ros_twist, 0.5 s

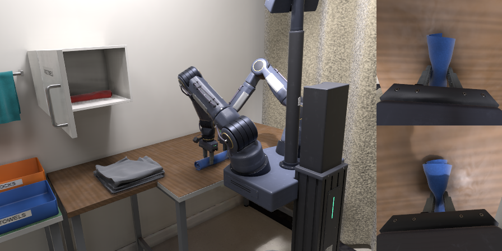R 448 -66 28, 3 0 -100, -100 -3 -3, 20. L 447 70 27, 3 1 -100, 100 1 3, 40. Base. Camera -726 942 665, 81 -52 -28, -55 -83 -6

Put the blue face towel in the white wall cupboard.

right_twist: {linear: {x: 0.000, y: 0.000, z: 0.000}, angular: {x: 0.00, y: 0.00, z: 0.00}}
right_gripper: {position: 0.019}
left_twist: {linear: {x: 0.001, y: 0.000, z: -0.001}, angular: {x: -0.01, y: 0.00, z: 0.00}}
left_gripper: {position: 0.034}
cmd_vel: {linear: {x: 0.000, y: 0.000}, angular: {z: 0.000}}
